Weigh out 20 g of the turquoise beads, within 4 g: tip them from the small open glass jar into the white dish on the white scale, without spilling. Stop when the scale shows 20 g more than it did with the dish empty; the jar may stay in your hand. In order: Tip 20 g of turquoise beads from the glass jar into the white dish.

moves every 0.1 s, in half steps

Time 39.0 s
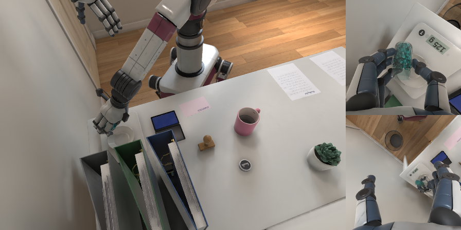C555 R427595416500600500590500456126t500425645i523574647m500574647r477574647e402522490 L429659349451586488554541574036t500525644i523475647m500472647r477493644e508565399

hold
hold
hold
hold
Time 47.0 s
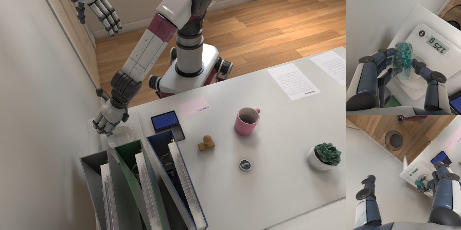C555 R427595416500600500590500456126t500425645i523574647m500574647r477574647e402522490 L428660349448585489552542574036t500525644i523475647m500472647r477493644e510567397

L492520493513500537500
L501510496513500537500
L504504498511500539500
L507502498511500539500
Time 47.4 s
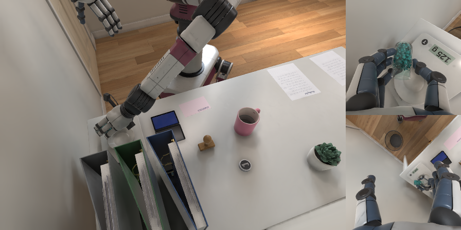C555 R427595416500600500590500456126t500425645i523574647m500574647r477574647e402522490 L426663349428569496541548578036t500525644i523475647m500472647r477493644e525580387

L510502495511500539500
L508502497513500537500
L508504497513500537500
L512504495511500536500
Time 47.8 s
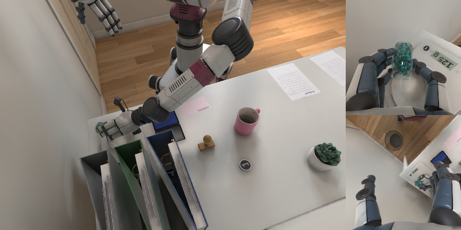C555 R427595416500600500590500456126t500425645i523574647m500574647r477574647e402522490 L427663348412548501528550582036t500525644i523475647m500472647r477493644e539597383

L530504489508498525500
L533500489504498514500
L489498504501500508500
L447502518
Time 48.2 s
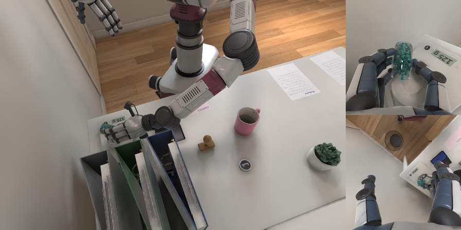C555 R427595416500600500590500456126t500425645i523574647m500574647r477574647e402522490 L430663347407536501521550584036t500525644i523475647m500472647r477493644e545606383

L483504507502500504500
L540500487503500505500
L519498493503500505500
R502498501 L461500514502500504500
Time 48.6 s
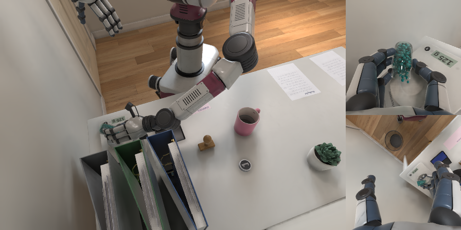C555 R428595416500600500590500456126t500425645i523574647m500574647r477574647e402522490 L431663347406533502519549585036t500525644i523475647m500472647r477493644e545608384

L482502508502500504500
L540500487500500506500
L521498491
R502500501 L459500514
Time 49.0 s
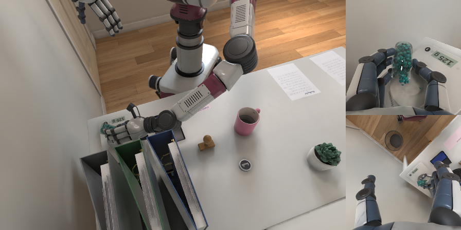C555 R428595416500600500590500456126t500425645i523574647m500574647r477574647e402522490 L431663346405530502518549585036t500525644i523475647m500472647r477493644e546610384

L459500517
R498502499 L511500496
L532496488
hold
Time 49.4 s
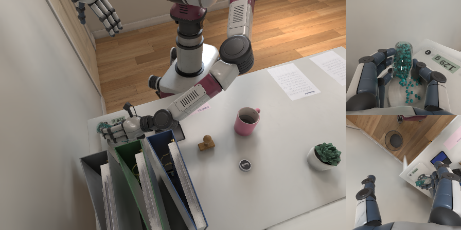C555 R428595416500600500590500456126t500425645i523574647m500574647r477574647e402522490 L429663347405530502518549585036t500525644i523475647m500472647r477493644e545611384

L496500502
hold
hold
hold
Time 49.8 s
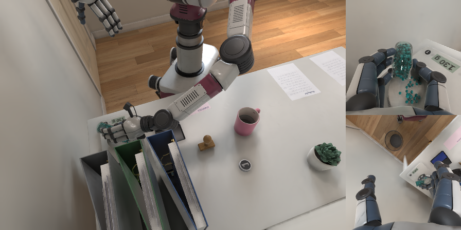C555 R427595416500600500590500456126t500425645i523574647m500574647r477574647e402522490 L429663347405530503518549585036t500525644i523475647m500472647r477493644e544611384

hold
hold
hold
hold
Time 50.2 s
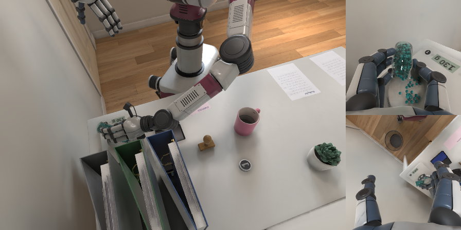C555 R427595416500600500590500456126t500425645i523574647m500574647r477574647e402522490 L429663347405530503518549585036t500525644i523475647m500472647r477493644e544611384

L521498494
L532500491502500501500
L493500502502500504500
L447500518
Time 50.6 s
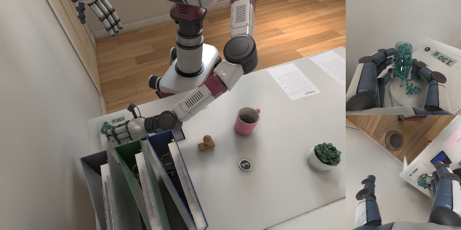C555 R428595416500600500590500456126t500425645i523574647m500574647r477574647e402522490 L431663347404529503517549585036t500525644i523475647m500472647r477493644e546611384

L481500507500500503500
L540498487
L519498493500500503500
L461498514502500504500
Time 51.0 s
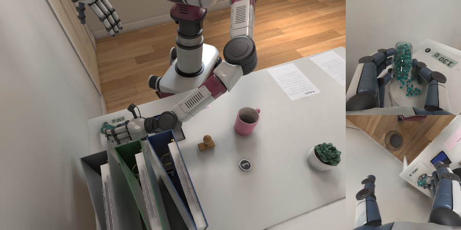C555 R428595416500600500590500456126t500425645i523574647m500574647r477574647e402522490 L431663346404527503516549585036t500525644i523475647m500472647r477493644e546612384

L482502508
R500500500 L541500486
L521498491500500503500
L457498516
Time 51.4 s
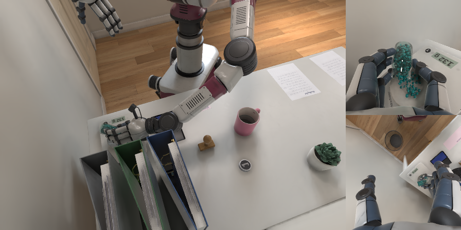C555 R428595416500600500590500456126t500425645i523574647m500574647r477574647e402521490 L431663346403525503515549586036t500525644i523475647m500472647r477493644e547613385

L460500516
R498502499 L511500496
L532498488
hold
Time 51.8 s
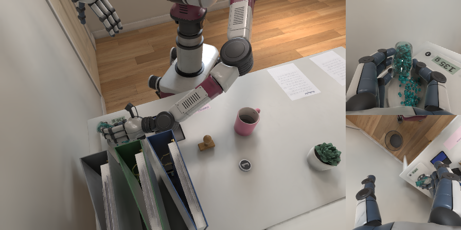C555 R428595416500600500590500456126t500425645i523574647m500574647r477574647e402522490 L429663347403525503515549586036t500525644i523475647m500472647r477493644e545613385

hold
hold
L503500500
hold
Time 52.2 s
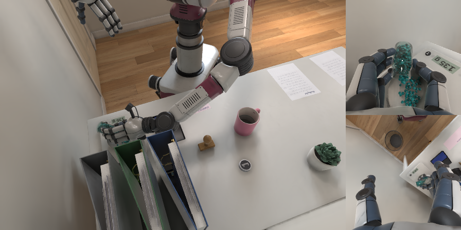C555 R427595416500600500590500456126t500425645i523574647m500574647r477574647e402522490 L429663347403525503515549586036t500525644i523475647m500472647r477493644e545613385

hold
hold
hold
hold
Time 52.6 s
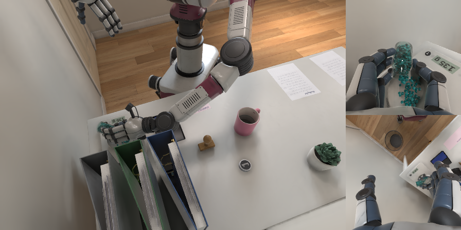C555 R427595416500600500590500456126t500425645i523574647m500574647r477574647e402522490 L429663347403525503515549586036t500525644i523475647m500472647r477493644e545613385

L519498493
L530498489502500501500
L493498502502500504500
L447500518
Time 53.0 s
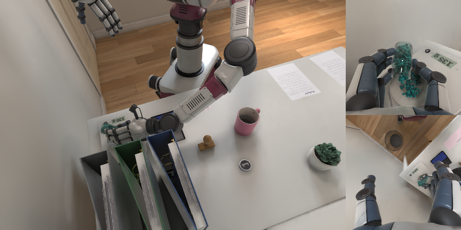C555 R428595416500600500590500456126t500425645i523574647m500574647r477574647e402522490 L431663347403524503515548586036t500525644i523475647m500472647r477493644e547614385

L482500508500500503500
L541500486500500503500
L521498491
L457498513
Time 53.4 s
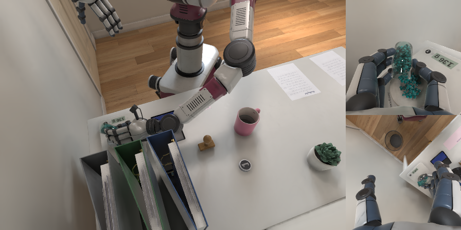C555 R428595416500600500590500456126t500425645i523574647m500574647r477574647e402522490 L432663346403522503514549586036t500525644i523475647m500472647r477493644e547615385

L460500516
L511500496
L530498489
hold
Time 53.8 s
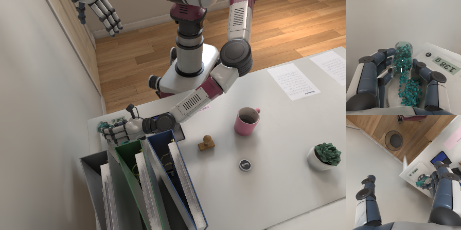C555 R428595416500600500590500456126t500425645i523574647m500574647r477574647e402521490 L430663347403522503514548586036t500525644i523475647m500472647r477493644e545615386

hold
hold
hold
hold
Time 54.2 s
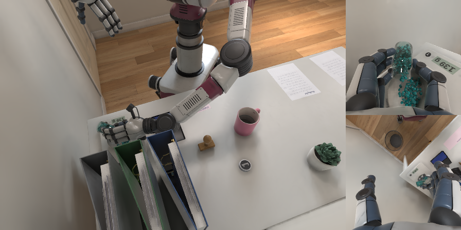C555 R427595416500600500590500456126t500425645i523574647m500574647r477574647e402522490 L429663347403522504514548586036t500525644i523475647m500472647r477493644e545615386

hold
L522500493502500501500
L533500489
L492500503
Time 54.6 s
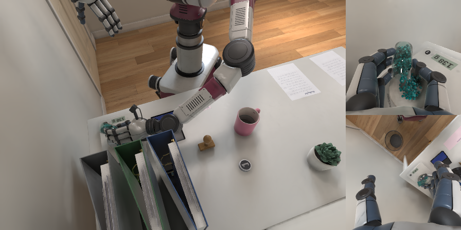C555 R427595416500600500590500456126t500425645i523574647m500574647r477574647e402522490 L433663346403522504514548587036t500525644i523475647m500472647r477493644e548615385

L445498518500500503500
L482500506
R500500500 L543500487
L519498493
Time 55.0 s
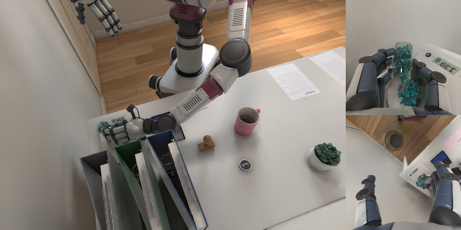C555 R427595416500600500590500456126t500425645i523574647m500574647r477574647e402522490 L431663347402521503513548587036t500525644i523475647m500472647r477493644e547616386

L456498515
L461500514
L511502496
L530498489
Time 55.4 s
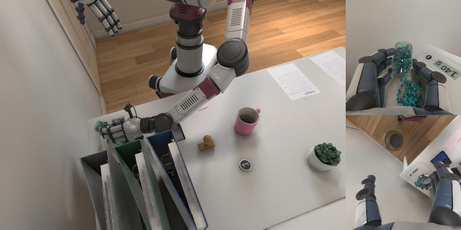C555 R427595416500600500590500456126t500425645i523574647m500574647r477574647e402522490 L428663348402521503513548587036t500525644i523475647m500472647r477493644e544616386

L514498496
hold
hold
hold
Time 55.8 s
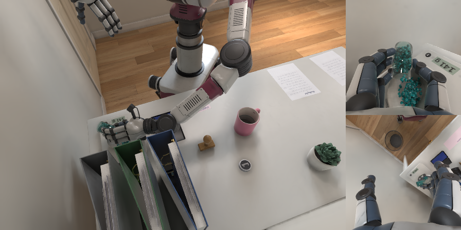C555 R427595416500600500590500456126t500425645i523574647m500574647r477574647e402522490 L429663347402521504513548587036t500525644i523475647m500472647r477493644e545616386

hold
hold
L521500494502500504500
L532500491
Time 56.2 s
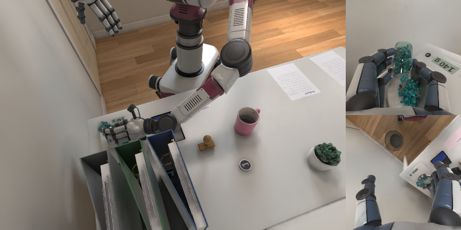C555 R427595416500600500590500456126t500425645i523574647m500574647r477574647e402521490 L431663347402520504513548587036t500525644i523475647m500472647r477493644e547616386

L492500501502500504500
L442498519
L461500514500500500500
R500500500 L513498498
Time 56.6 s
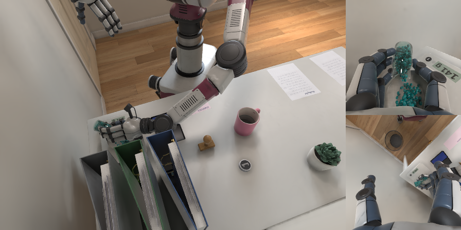C555 R427595416500600500590500456126t500425645i523574647m500574647r477574647e403521490 L426663349402518504512547587036t500525644i523475647m500472647r477493644e542618387

L530498489
hold
hold
hold
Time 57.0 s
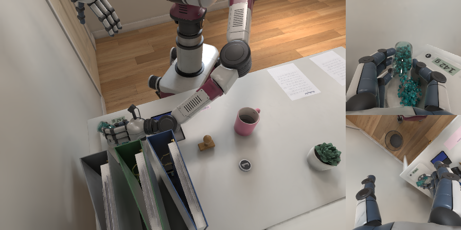C555 R427595416500600500590500456126t500425645i523574647m500574647r477574647e402521490 L429663347402519504512548587036t500525644i523475647m500472647r477493644e545617386

hold
L500498500
hold
hold
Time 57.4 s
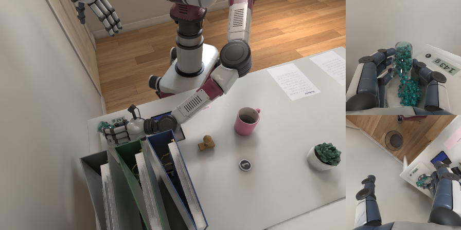C555 R427595416500600500590500456126t500425645i523574647m500574647r477574647e402521490 L429663347402518504512548587036t500525644i523475647m500472647r477493644e545617386

hold
hold
L504500498
L521500494
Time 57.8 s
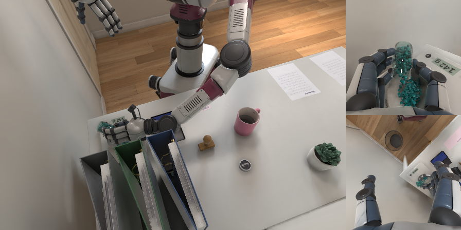C555 R427595416500600500590500456126t500425645i523574647m500574647r477574647e402521490 L430663347402518504512548587036t500525644i523475647m500472647r477493644e545617386

L529500491500500503500
L489500504
L445500518
L463498513
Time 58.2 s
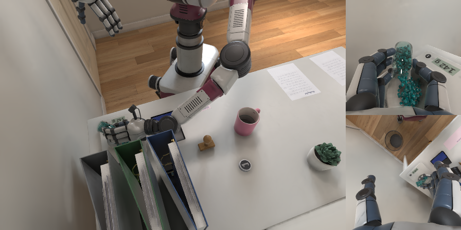C555 R427595416500600500590500456126t500425645i523574647m500574647r477574647e402521490 L428663348402517504512548587036t500525644i523475647m500472647r477493644e543618387

L511498496
L529498491
hold
hold
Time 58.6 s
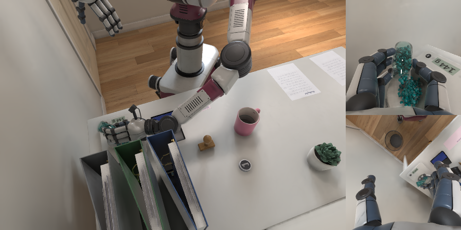C555 R427595416500600500590500456126t500425645i523574647m500574647r477574647e402521490 L430662347402517504512548587036t500525644i523475647m500472647r477493644e545618387

hold
hold
hold
hold
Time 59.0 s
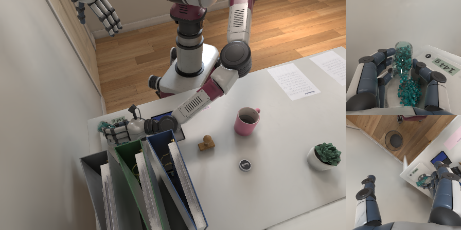C555 R427595416500600500590500456126t500425645i523574647m500574647r477574647e402521490 L430663347402517504512548587036t500525644i523475647m500472647r477493644e545618387

L497500500498500490500
L494502500496500480500
L493500502491500471500
L490498505489500467500
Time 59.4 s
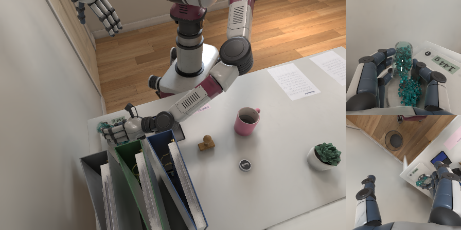C555 R427595416500600500590500456126t500425645i523574647m500574647r477574647e402521490 L429663348404529503518549585036t500525644i523475647m500472647r477493644e544611384

L492492503489500464500
L493490505487502463500
L495488503487506463500
L495488503489512464500
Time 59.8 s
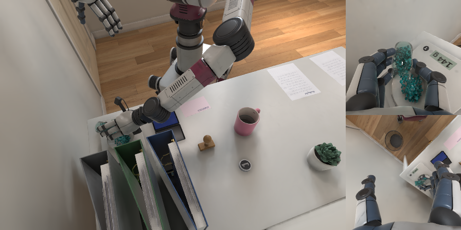C555 R427595416500600500590500456126t500425645i523574647m500574647r477574647e403521490 L427662349415553501532550581036t500525644i523475647m500472647r477493644e537593383

L496486505487514465500
L498484506486516467500
L498484509485518469500
L499484507485520469500
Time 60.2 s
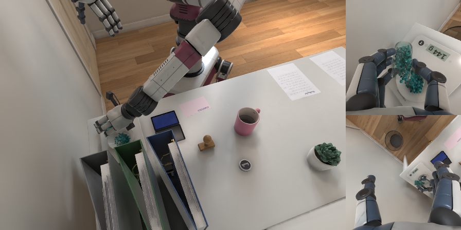C555 R427595416500600500590500456126t500425645i523574647m500574647r477574647e403521490 L427660350430571504552548571036t500525644i523475647m500472647r477493644e524578387

L501482508485520469500
L501480508484520470500
L502478510482522474500
L505478510482524474500
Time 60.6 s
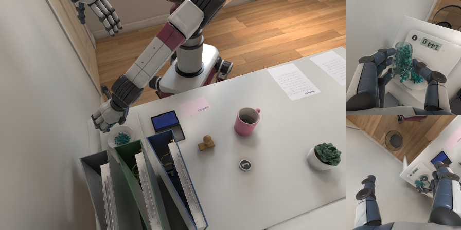C555 R427595416500600500590500456126t500425645i523574647m500574647r477574647e402521490 L428656351447585503571542556036t500525644i523475647m500472647r477493644e514571393

L506482508482524474500
L503484508481524476500
L506488508480524477500
L508490507480526480500
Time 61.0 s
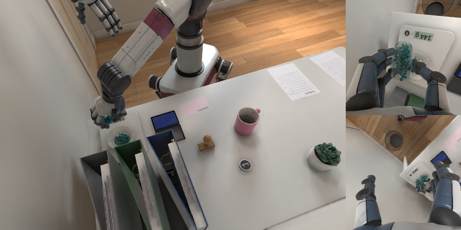C555 R427595416500600500590500456126t500425645i523574647m500574647r477574647e402521490 L429653353463593499586535536036t500525644i523475647m500472647r477493644e508566399

L509496508479526482500
L509496505479526482500
L509498505477526483500
L509498505477526483500
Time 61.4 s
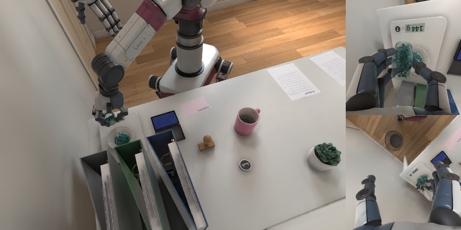C555 R427595416500600500590500456126t500425645i523574647m500574647r477574647e402521490 L432652354474596490595527514036t500525644i523475647m500472647r477493644e504562404

L510498503478526486500
L509498502478526489500
L509500502482520490500
L506500502488514492500
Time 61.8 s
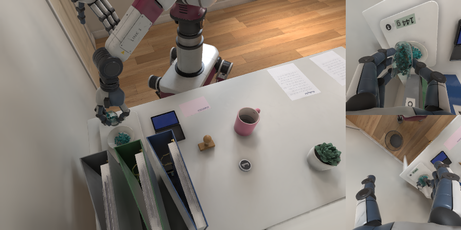C555 R427595416500600500590500456126t500425645i523574647m500574647r477574647e402521490 L434652354480596479598519493036t500525644i523475647m500472647r477493644e501558408

L504500501
L503498500497502500500
hold
L500498500500500500500
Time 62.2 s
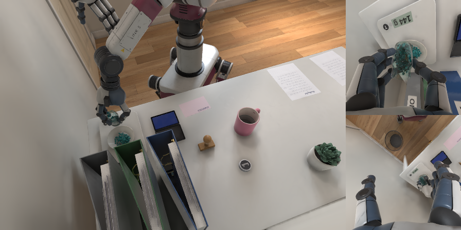C555 R427595416500600500590500456126t500425645i523574647m500574647r477574647e402521490 L434652354481595477598517489036t500525644i523475647m500472647r477493644e501557409

hold
hold
L500500500
hold
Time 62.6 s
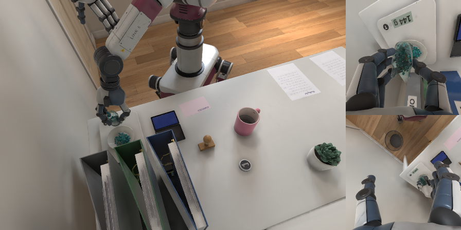C555 R427595416500600500590500456126t500425645i523574647m500574647r477574647e402521490 L434652354481595477598517490036t500525644i523475647m500472647r477493644e501557409

hold
hold
hold
hold
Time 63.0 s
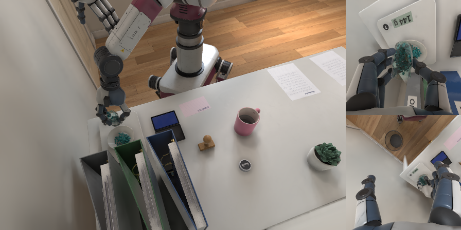C555 R427595416500600500590500456126t500425645i523574647m500574647r477574647e402521490 L434652354481595477598517490036t500525644i523475647m500472647r477493644e501557409

hold
hold
hold
hold
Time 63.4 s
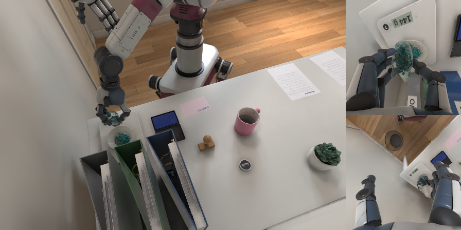C555 R427595416500600500590500456126t500425645i523574647m500574647r477574647e402521490 L434652354481595477598517490036t500525644i523475647m500472647r477493644e501557409

done
